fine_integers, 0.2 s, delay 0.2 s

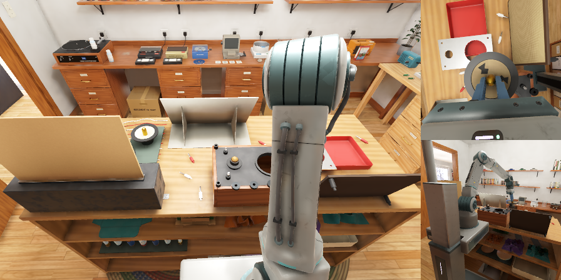R 512 -232 252, -1 -27 -96, -100 4 -1, 21. Base. Head -3 45. Camera -12 146 737, 71 -4 -70, -5 -100 0
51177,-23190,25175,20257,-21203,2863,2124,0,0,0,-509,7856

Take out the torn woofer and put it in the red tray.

55439,-34191,21352,22365,-19112,3273,127,-2,0,2,-506,7857
